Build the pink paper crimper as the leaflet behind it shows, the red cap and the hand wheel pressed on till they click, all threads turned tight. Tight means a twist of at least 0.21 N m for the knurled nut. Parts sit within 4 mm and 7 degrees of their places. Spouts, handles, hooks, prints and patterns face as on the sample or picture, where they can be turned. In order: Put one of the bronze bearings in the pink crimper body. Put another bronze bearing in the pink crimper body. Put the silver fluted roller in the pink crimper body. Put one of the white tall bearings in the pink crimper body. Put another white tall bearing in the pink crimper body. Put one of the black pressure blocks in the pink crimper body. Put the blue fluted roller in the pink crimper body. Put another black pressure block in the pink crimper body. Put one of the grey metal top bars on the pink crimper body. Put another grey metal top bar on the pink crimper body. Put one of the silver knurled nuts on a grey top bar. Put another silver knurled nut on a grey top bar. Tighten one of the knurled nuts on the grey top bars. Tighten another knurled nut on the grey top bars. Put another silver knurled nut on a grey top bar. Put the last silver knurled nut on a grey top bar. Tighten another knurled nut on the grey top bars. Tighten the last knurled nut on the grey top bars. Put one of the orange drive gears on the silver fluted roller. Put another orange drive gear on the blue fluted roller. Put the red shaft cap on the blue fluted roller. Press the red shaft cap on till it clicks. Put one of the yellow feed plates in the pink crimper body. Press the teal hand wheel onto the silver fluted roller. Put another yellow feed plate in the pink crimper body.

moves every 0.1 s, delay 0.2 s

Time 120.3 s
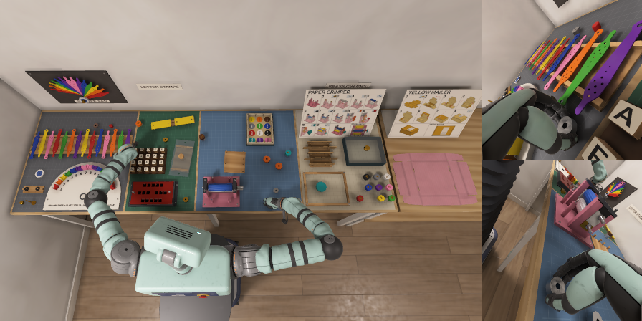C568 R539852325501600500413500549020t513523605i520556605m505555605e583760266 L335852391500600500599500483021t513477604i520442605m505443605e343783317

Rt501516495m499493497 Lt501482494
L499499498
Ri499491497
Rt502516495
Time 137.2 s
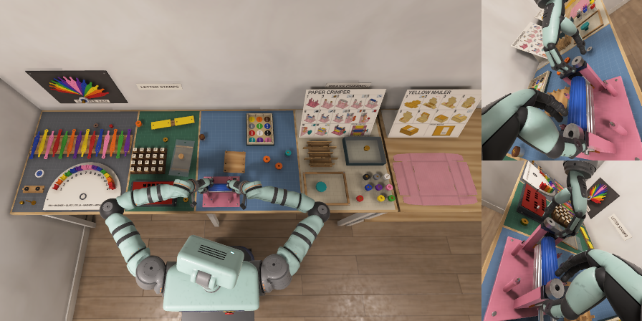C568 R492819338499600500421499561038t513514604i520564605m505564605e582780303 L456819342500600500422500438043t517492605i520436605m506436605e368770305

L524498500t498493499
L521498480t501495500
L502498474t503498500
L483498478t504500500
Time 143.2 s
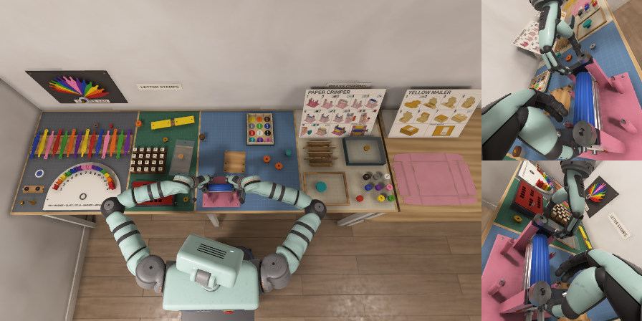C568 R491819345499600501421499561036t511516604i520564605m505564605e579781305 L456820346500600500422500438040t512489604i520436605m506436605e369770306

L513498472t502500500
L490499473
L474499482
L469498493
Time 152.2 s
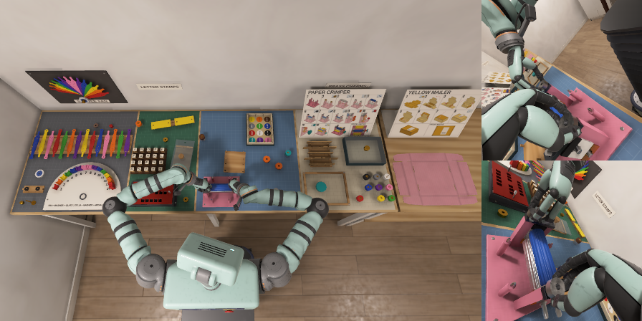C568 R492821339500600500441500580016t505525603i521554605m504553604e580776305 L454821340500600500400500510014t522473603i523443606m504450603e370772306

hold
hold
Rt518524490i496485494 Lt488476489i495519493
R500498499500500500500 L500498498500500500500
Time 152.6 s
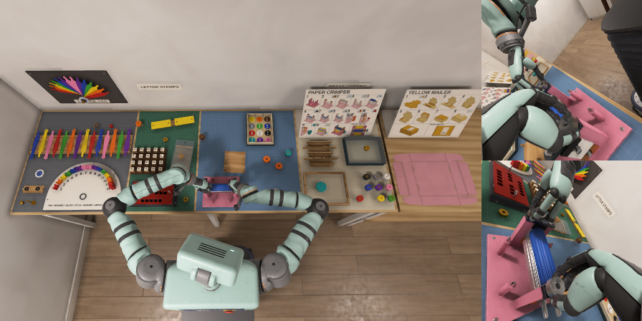C568 R493821339500600500440500580016t507525603i522555605m505554604e580776304 L454821340500600500400500509015t519474604i523443606m504450604e370772306

hold
Lt487476489
Ri495483494
hold
R499498497t510514496i497490497m500495498 Lt499488496i497511497m501503499
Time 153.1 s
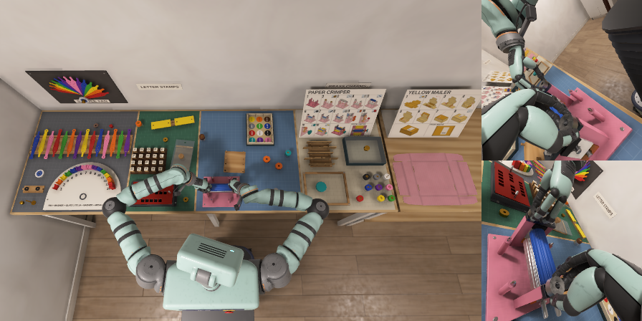C568 R493821339500600500439500579016t508525603i522555605m505553604e580776304 L454821340500600500400500508016t518474604i522442606m504449604e369772306

R496498495500502500500t498501500i502498500m500503502 L499498495t514508504i500499500m499498501
R495497494t496499500i503500500m500505502 L498498494501501500500t514512505i501497500m499495501
Rt498498500i502501500m500505501 Lt514510504i501496501m499495501
R497498496t500498500i501501500m500504500 Lt512506501i500497500m500496500
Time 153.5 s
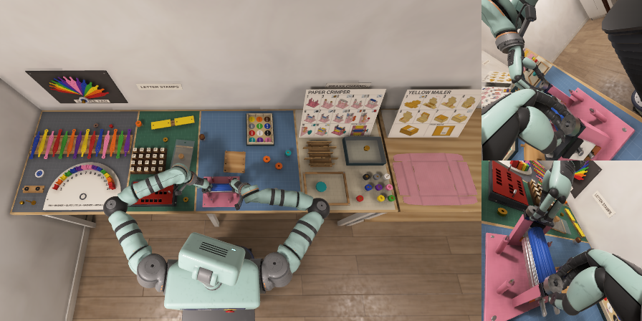C568 R494821340500600500441500580016t510525604i520557605m505550603e580776304 L455821340500600500400500509004t502466600i522444605m504452603e370772306

Rt502498500i501502500m500503500 L500498495t508503500i500497500m500496500
R499498499t504492500i500507500m500509500 Lt504508500i499493500m501489501
Rt506491500i499506500m501510500 Lt500509501i499495500m501488501
R500499499t505493500m501507500 Lt498507501i498498500m502491501
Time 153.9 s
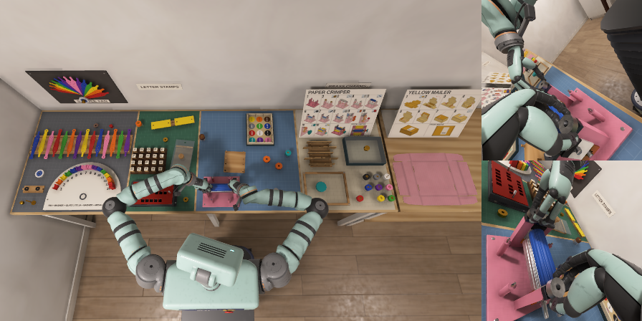C568 R492820339500600500441500581024t506521604i522558606m504557605e580776305 L454821339500600501400500510023t515478604i522440605m503446604e370772306

Rt503498501i499501500m501501501 Lt497503501m501497501
Lt497500500
hold
R500497499t500501500m500499500
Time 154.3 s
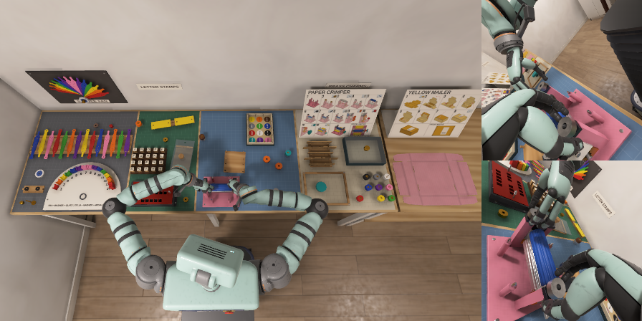C568 R492820339500600500441500581039t512513604i521564606m505566605e579776305 L454821339500600500400500510039t515487605i521435606m505435605e370772306

R500491499 L500491498m501501500
R501483499t500499500i499502500m500502500 L500483498t499501500i500499500m501499500
R508477500 L496480499500496500500
R517474502i500501500 L491479499500492500500
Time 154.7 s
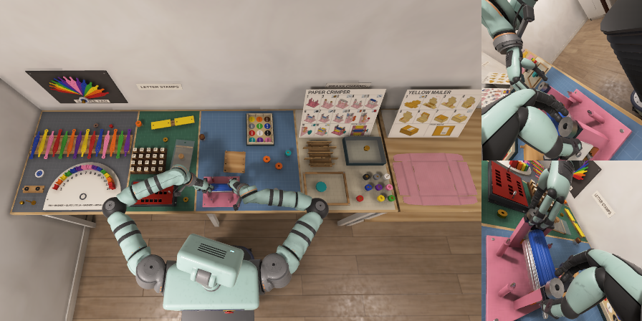C568 R492819339500600500441500581037t512514605i521564606m506564606e580775305 L455819339500600500400500510037t513486605i520436606m505435606e370771306

R531481505500502500500 L484482500500488500500t500501500i500499500
R546492508500503500500 L480489500500484500500
R553499510500503500500 L478493500500482500500
R554502511500503500500 L477494500500482500500
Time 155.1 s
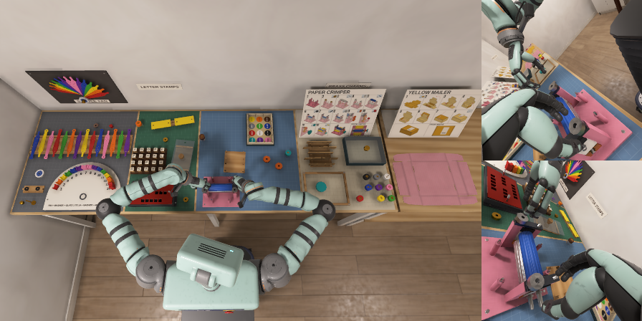C568 R500810340500600500442500582040t512513605i520566606m506566606e586768300 L450811339500600501400500498039t513487605i520435606m506434606e365766302

R553503511500504500500 L476496500500482500500
R552504510500504499500 L476498501500481500500
R552504510500503499500 L476500501500481500500
R553503511500503500500 L476502500500482500500
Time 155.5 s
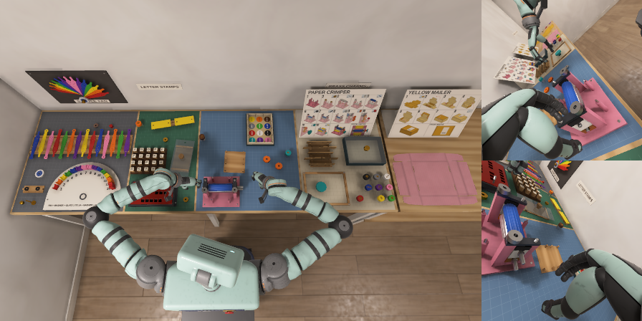C568 R524811345499600500446500584040t512513605i520566606m506566606e598765283 L440809339500600501404500470040t513487605i520434606m506434606e357762293

R553503510500504500500 L476502500500482500500
R553504510501503499500 L476501500500482500500
R553504510501503499500 L476501501500482501500
R553503510500503499500 L476502501500482501500
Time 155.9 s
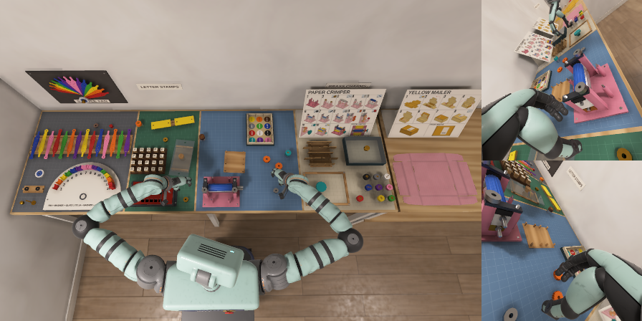C568 R548813350499600500451500587040t512513605i520566606m506566606e604761271 L429810340500600500417500444040t513487605i520434606m506434606e351758284

R552503511500503499500 L476502500500482500500
R552504511500504499500 L476502500500482500500
R553503510500504499500 L476502500500481500500
R552503510500503499500 L476501500500482500500
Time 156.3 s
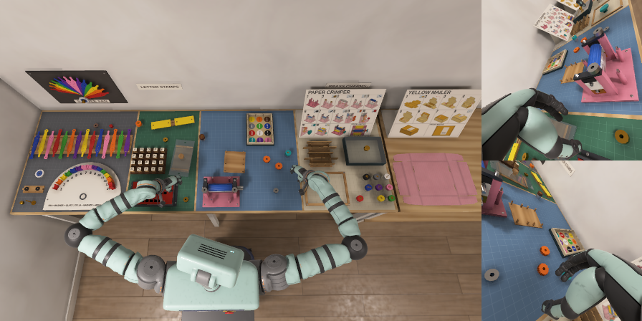C568 R572815355499600500455500589040t512513605i520566606m506566606e605760266 L419811341500600500436500423040t513487605i520434606m506434606e347756277

R550503509500503499500 L476501501500482500500
R546503509500503499500 L476502501500481501500
R534502507 L476502500500482501500
R522501504500501499500 L476501500500482500500
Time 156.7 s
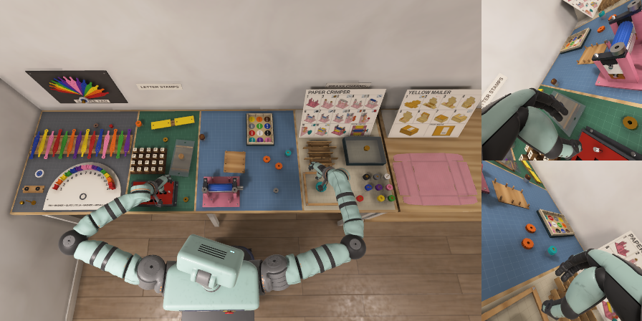C568 R595817360499600500459500591040t512513605i520566606m506566606e605763267 L408813342500600500460500408040t513487605i520434606m506434606e345754271

R510499501 L475501500500482500500
L475501500501482500500
R499498499 L476501500501481500500
L476501500500481501500
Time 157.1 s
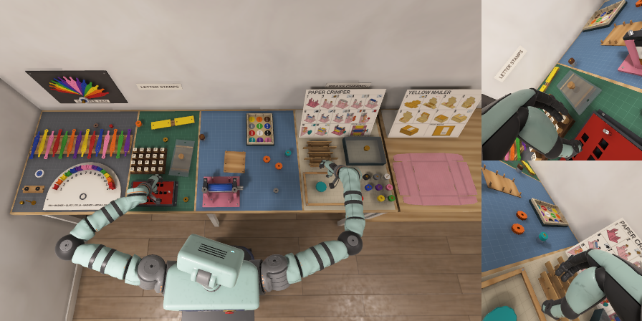C568 R607818362499600500461500592040t512513605i520566606m506566606e604767270 L398814342500600500487500401040t513487605i520434606m506434606e344753266

L476501501500482501500
L476501501500482500500
R499499499 L476500500500482500500
L475500500500481500500
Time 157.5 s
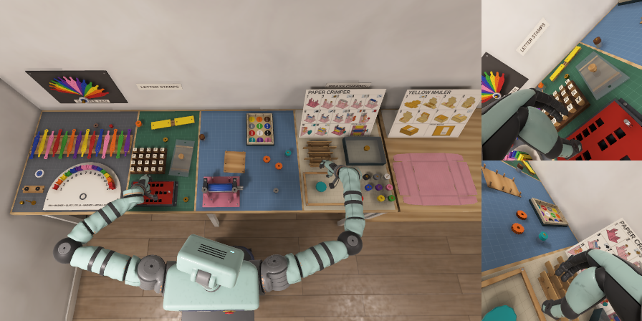C568 R607818362500600500461500592040t512513605i520566606m506566606e604767270 L387815343500600501516501401040t513487605i520434606m506434606e344753264

L476500500500481500500
L476500500500482501500
L476500500500482501500
L476499500500482500500
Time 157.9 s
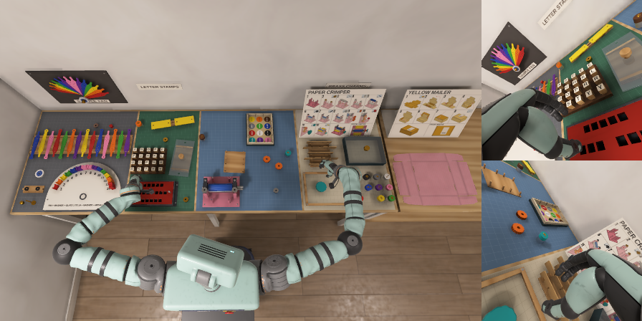C568 R607818362500600500461500592040t512513605i520566606m506566606e604767270 L376816344500600500544500410040t513487605i520434606m506434606e343752263

L476499500500482500500
L476500500500482500500e502499506
L476500501500482501500
L476499501500481501500
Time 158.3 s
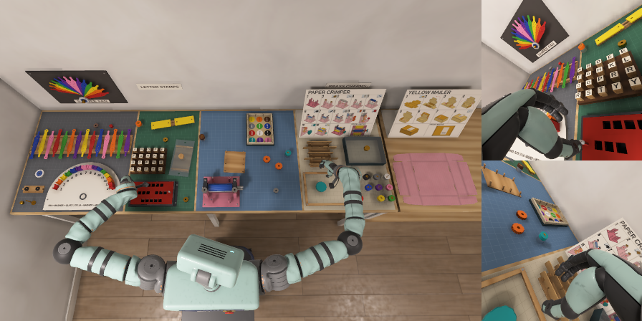C568 R607818362500600500461500592040t512513605i520566606m506566606e604767270 L365816344500600500567500426040t513487605i520434606m506434606e343753264

L476499500501481500500
L476500500501482500500
L476500500500482501500
L476499500500482501500
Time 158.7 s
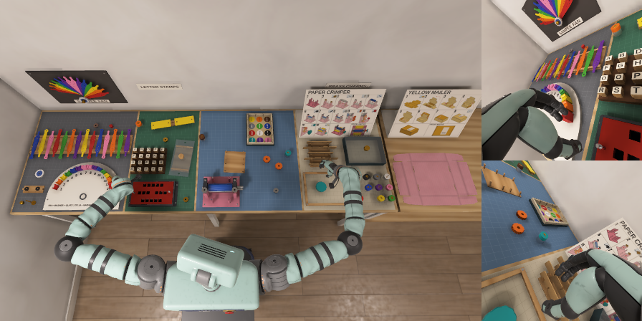C568 R607818362500600500461500592040t512513605i520566606m506566606e604767270 L355816345500600500585500448040t513487605i520434606m506434606e344753266

L476499501500482500500
L476500501500482500500
L476500500500482500500
L476499500500482501500
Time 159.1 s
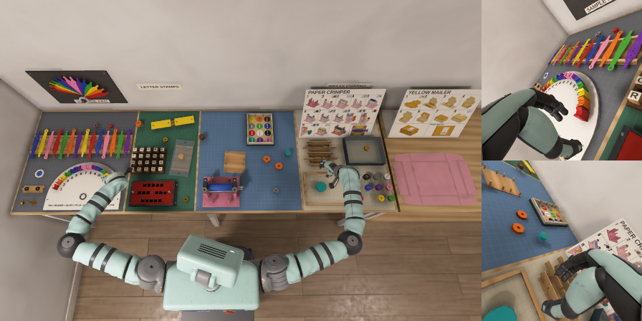C568 R607818362500600500461500592040t512513605i520566606m506566606e604767270 L344817345500600500596500474040t513487605i520434606m506434606e345754269

L476499500500482501500
L476500500501482500500
L479500500501484500500
L483499500500487501500
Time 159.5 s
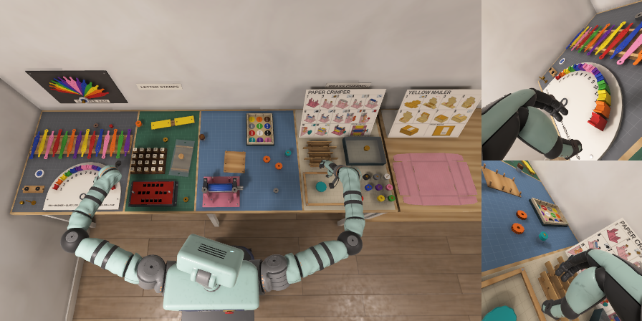C568 R607818362500600500461500592040t512513605i520566606m506566606e604767270 L333817346500600500600500502040t513487605i520434606m506434606e346756274

L490499499500492501500
hold
hold
hold
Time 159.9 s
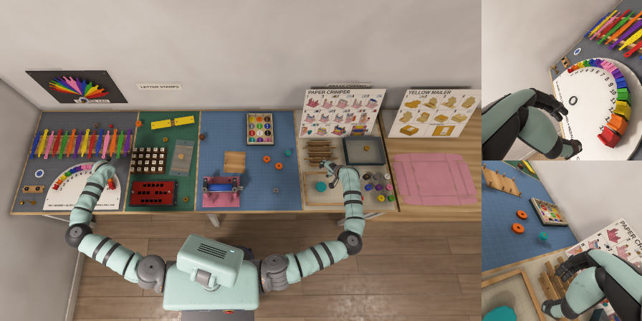C568 R607818362500600500461500592040t512513605i520566606m506566606e604767270 L326817347500600500598500522040t513487605i520434606m506434606e347758277

B501504498
B503512494
B505521489
B507529485
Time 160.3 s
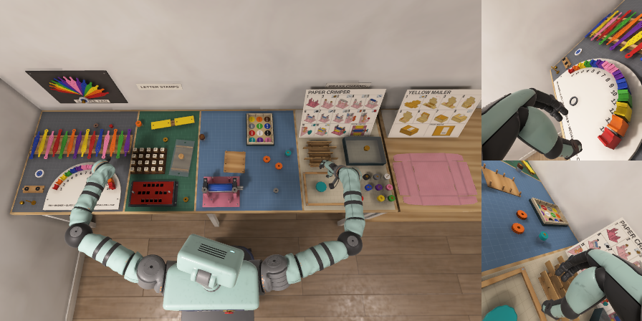C568 R607819362500600500461500592040t512513605i520566606m506566606e604767270 L326817347499600500598501522040t513487605i520434606m506434606e347758278

B509537481
B511544477
B513550474
B515555471
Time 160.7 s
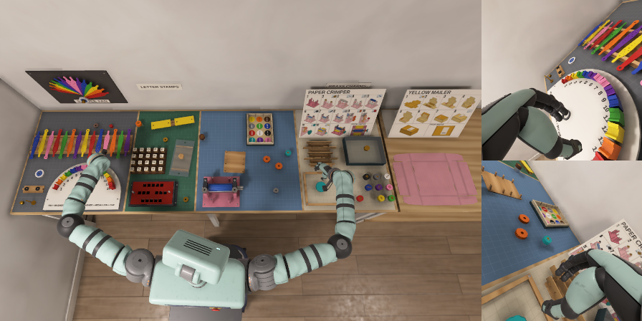C568 R599818358500600500466500594040t512513605i520566606m506566606e593767267 L317817358499600500599501516040t513487605i520434606m506434606e337758287

B516560469
B517563467
L498500500 B517565466
B518565466
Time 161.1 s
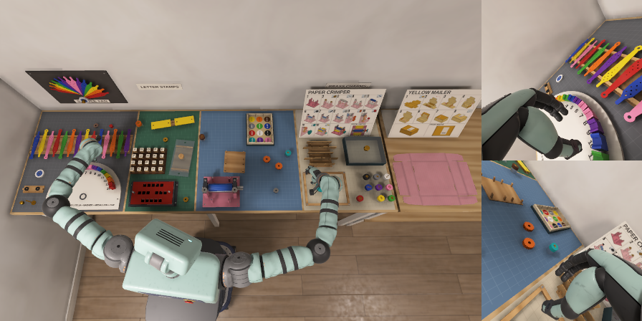C568 R587819354500600500474500597040t512513605i520566606m506566606e572767263 L307817376499600501600501508040t513487605i520434606m506434606e319758305

B518565467
B517563467
B516560468
B515556471
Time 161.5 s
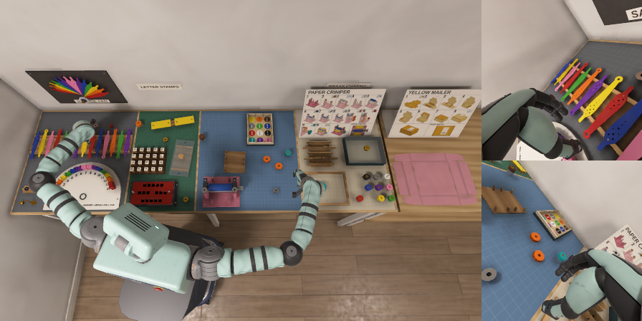C568 R571818350500600500484500599040t512513605i520566606m506566606e547767261 L294818402500600501600500498040t513487605i520434606m506434606e299758330

B513551474
B511545476
B510538480
B508530484
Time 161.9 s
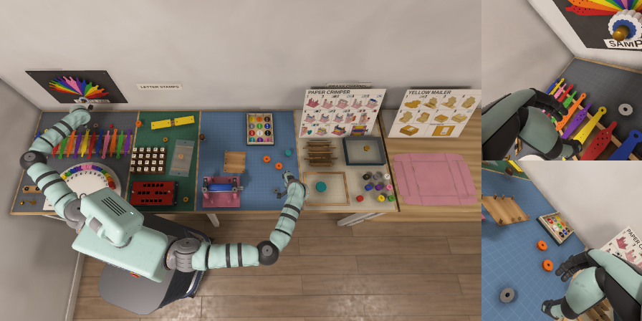C568 R555818347500600500494500600040t512513605i520566606m506566606e525767261 L285818427500600500599500488040t513487605i520434606m506434606e284758352

B505522489
B503513493
hold
hold
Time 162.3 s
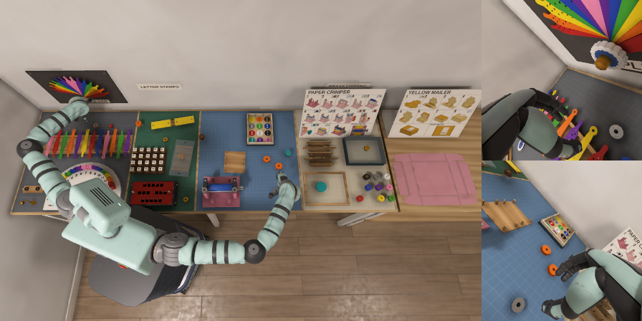C568 R548818347500600499499501600040t512513605i520566606m506566606e512767262 L282818439500600500599500483040t513487605i520434606m506434606e277758365

hold
hold
hold
R498499500 L498501501
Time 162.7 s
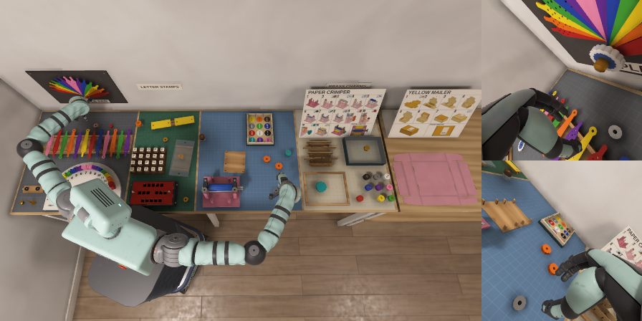C568 R548819346500600500499500600040t512513605i520566606m506566606e511767262 L283817438500600501599501483040t513487605i520434606m506434606e276758366

R498505499 L499506502
R499513499 L500513505
R500525499500501500500 L501525511500501500500
R500535499 L502535515
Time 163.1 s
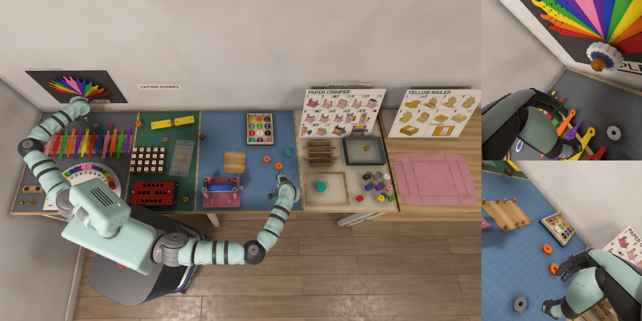C568 R548821346500600500499500600040t512513605i520566606m506566606e511767262 L282820439500600500599500483040t513487605i520434606m506434606e277759367

R499540499 L501541515
R499539499500501499500 L501542513
R498536499 L500539506
R499531498 L499535500
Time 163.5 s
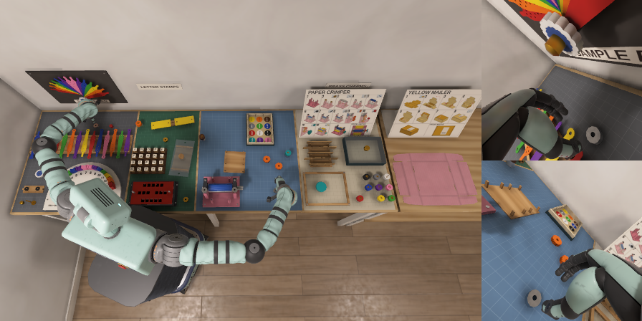C568 R548837346500600500500500600040t512513605i520566606m506566606e511775263 L283836446500600500598500482040t513487605i520434606m506434606e283767373

R499523498 L499526499500501500500
R499515499 L500516499
R499506499 L500507499
L500501499
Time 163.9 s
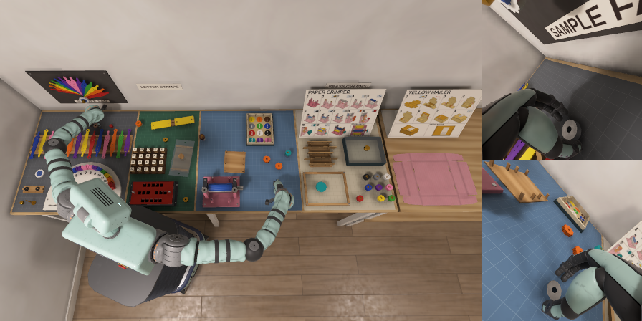C568 R548850346500600500501500600040t512513605i520566606m506566606e511783265 L283850447500600499598500482040t513487605i520434606m506434606e288777376

R500498499
hold
hold
hold
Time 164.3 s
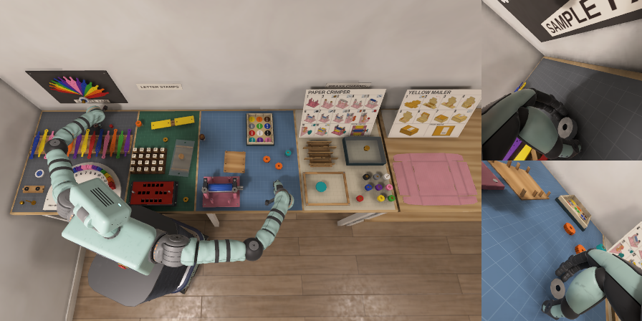C568 R548851346500600499501501600040t512513605i520566606m506566606e510784266 L283852447500600500598500481040t513487605i520434606m506434606e288778376

hold
hold
R499497500
hold
R499498499
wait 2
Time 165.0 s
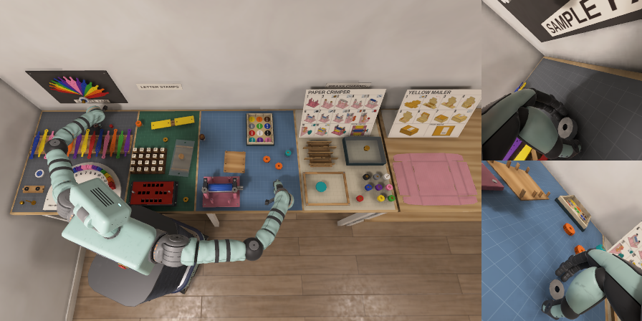C568 R548851346500600499501501600040t512513605i520566606m506566606e510784266 L283852447500600500598500481040t513487605i520434606m506434606e288778376

R500500498501500500500t500505500i500494500m500494500 L500498498501500499500t500495500i500506500m500506500
R501501497
Rt500505500i500494500m500494500 L500498498t500495500i500506500m500506500
Rt500505500i500494500m500494500 L500499499500499500500t500495500i500506500m500506500
Rt500505500i500494500m500494500 L500499499t500496500i500506500m500506500
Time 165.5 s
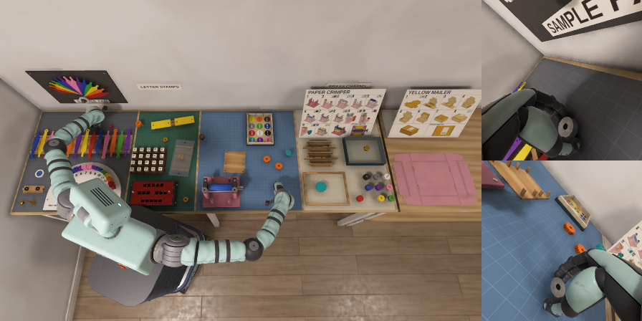C568 R548851346500600500501500600031t512517605i520561606m506561606e510785266 L283852447501600500598500481031t513483605i520439606m506439606e288778375

Rt500505500i500494500m500494500 Lt500496500i500506500m500506500
Rt500500499i500498500m500494500 Lt500500499
Rt501505499i499497499m500497499 Lt501492498i499504499m499503498
Rt501514497i499494498m499495497 Lt501483496i499506498m499506497
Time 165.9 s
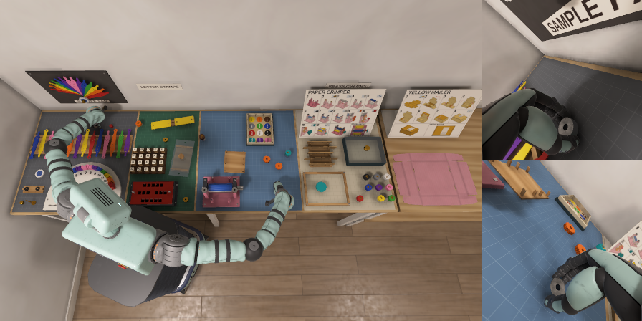C568 R548851346500600500501500600022t512520605i521555606m506555606e510785266 L284852447500600500598500482023t513481605i521445606m506445606e288778376

Rt502521494i498491497m499493496 Lt502477494i498509497m499508496
Rt502522493i498490497m499492496 Lt502479494m500509496
Rt502522493i498488496m500491496 Lt501479494i498511497m500511496
R499497499t502521493 L499497499
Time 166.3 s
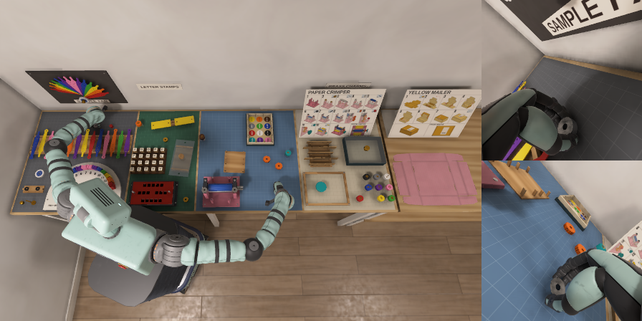C568 R548852346500600500501500600019t513522604i520554606m505554605e510785266 L284852447500600500598500482019t513478604i520446606m505446605e288778376

R499490499 L499490499
R500481499 L500482499
R500469499500499500500e502482498 L500471499500502500500
R498459499500497501500e502478498 L499463498500505500500
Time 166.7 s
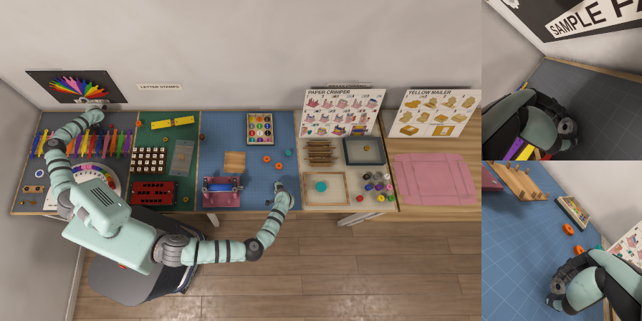C568 R548849346500600500501500600019t513522604i520554606m505553605e510784265 L283849447500600500598500482019t513478605i520446606m505446606e287777375

R494454500500493501500e501480498 L500460498500510500500
R486454504500488500500e501484501 L502462498500515500500
R471467511500486500500e500490502 L508470495500517500500
R457480517500485501500e500495505 L516479492500518500500
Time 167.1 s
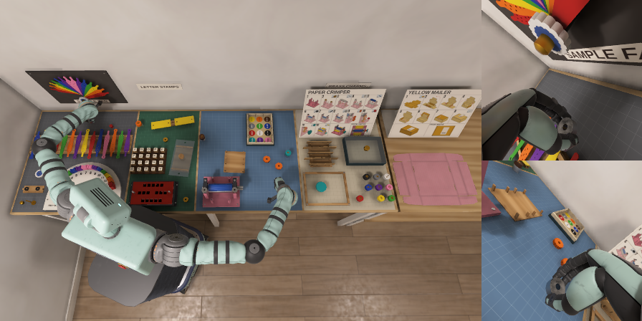C568 R547834346500600500495500600019t513522604i520554606m505553605e511774263 L284836447500600501597500474019t513478605i520446606m505446606e282768372

R450487519500485501500e500498507 L524487490500518499500
R449489520500486501500e500499511 L528491487500518499500
R449489520500486501500 L531492486500518499500
R448489519500485501500 L531493486500518499500
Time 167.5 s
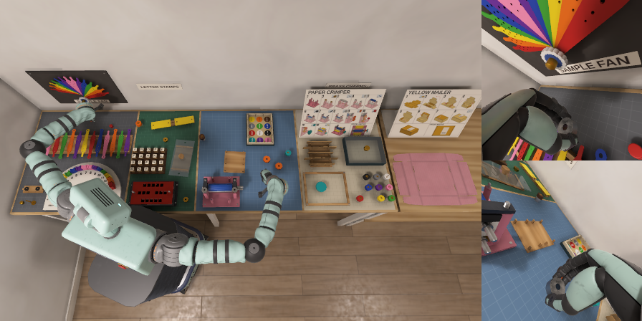C568 R528823354500600500471500596019t513522604i520554606m505553605e511771264 L292826443501600501584500446019t513478605i520446606m505446606e276762367

R449489519500485500500 L530494486500518500500
R449489519500486500500 L531494486500518500500
R449489517500486501500 L531493486500518499500
R448489515500485501500 L531493486500518499500
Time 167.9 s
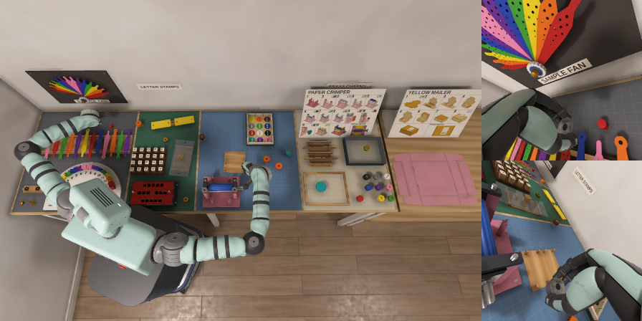C568 R505819363500600499450501587019t513522604i520554606m505553605e511771271 L306823437501600501566501425019t513478605i520446606m505446606e273759364

R448488514500486501500 L531493486500518499500
R447488513500486501500e494501528 L530493486500518499500
R447488512500486501500 L530493485499518499500e504495502
R447488511500486501500 L531493486499519500500e503497503
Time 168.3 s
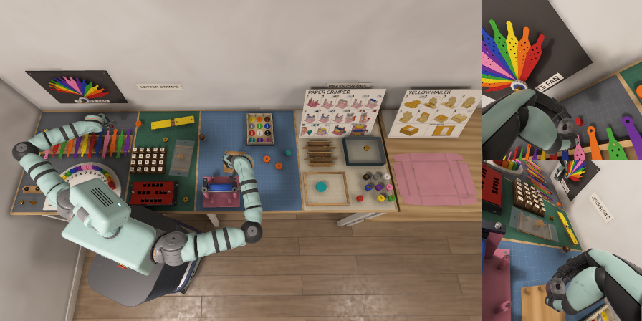C568 R482815371499600499432500574019t513522604i520554606m505553605e510773282 L320821431502600501542500409019t513478605i520446606m505446606e273758363

R448488511501486500500 L531492486500519500500e504501504
R448489511501485500500 L531494485500518499500e504500504
R449489510500486501500t501521493m500491497 L531493486500518499500e505499505
R454490509500488501500 L531492486500518499500e506501506
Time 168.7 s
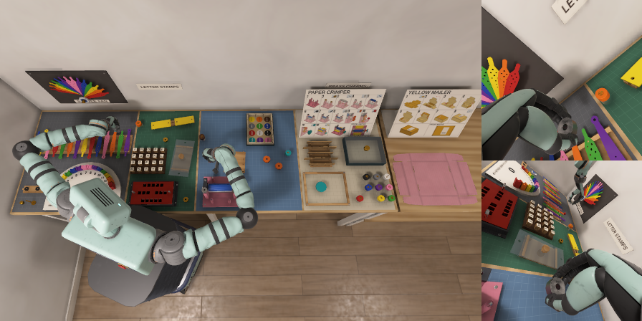C568 R459810376500600499418500557019t513522604i520554606m505553605e506773296 L334818425501600500514500401019t513478605i520446606m505446606e273757363

R466492507500491500500 L531492486500518499500
R478494504500494500500 L531493485500518499500
R490496501 L532493485500518500500
L532492485500518500500
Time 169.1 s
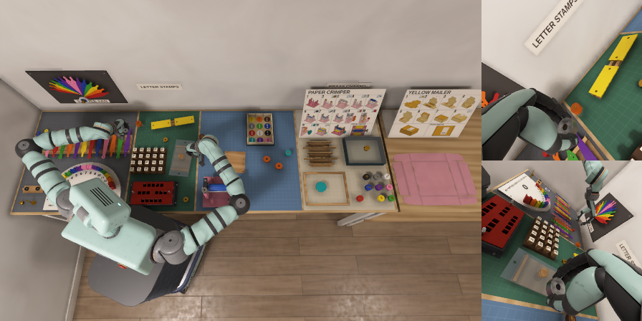C568 R441807381500600498409501542019t511523604i520554606m506554606e498773310 L348816419502600500486500401019t513478605i520446606m505446606e276757366

R501498498501500501500 L532492486500518499500
L532493486500518499500
L531493486499518499500
L531493486499518500500
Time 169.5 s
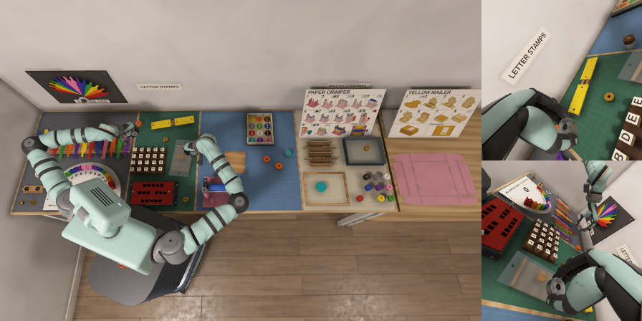C568 R439806381499600499409500541019t511523604i520554606m506554606e497773311 L362813413502600499459500409019t513478605i520446606m505446606e280758369

L531493486500518500500
L531493485500518499500
L531492485500519499500
Rt504520494m499490496 L531492486500519499500
